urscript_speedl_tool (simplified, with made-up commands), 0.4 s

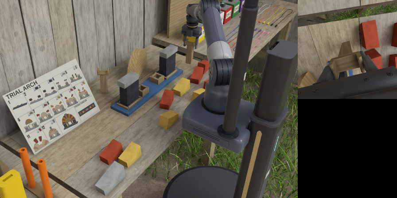R 259 1045 1983, 0 100 0, 89 0 -46, 62. Base. Camera 1197, 0 59 81, 100 -1 0

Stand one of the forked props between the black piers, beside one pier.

speedl(in_tool([-0.156, 0.031, -0.157, 0.00, 0.00, 0.08]), a=5)
rq_move(133)
set_base([0.000, 0.000, 0.000])
